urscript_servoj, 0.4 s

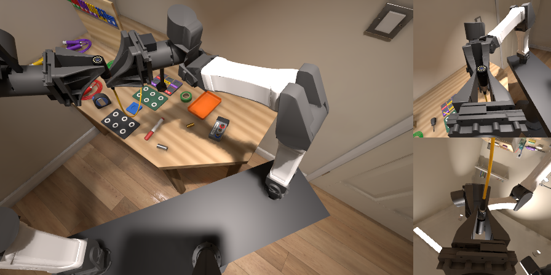R joints 31 13 94 -34 23 4, 386 79 405, -16 98 12, -97 -13 -21, 17. L joints 8 10 68 75 16 107, 376 79 459, -1 -97 -25, -98 5 -17, 22. Camera 16 -23 689, 46 -17 -87, -35 -94 0
servoj([0.5373, 0.2233, 1.6342, -0.5909, 0.3965, 0.0715]) # right
rq_move(197) # right
servoj([0.1386, 0.1824, 1.1905, 1.3104, 0.2856, 1.8678]) # left
rq_move(180) # left

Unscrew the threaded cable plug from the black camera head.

servoj([0.7883, -0.0541, 1.9593, -0.5354, 1.3387, -0.0513]) # right
rq_move(210) # right
servoj([0.1310, 0.1824, 1.1904, 1.3035, 0.2859, 1.8728]) # left
rq_move(214) # left
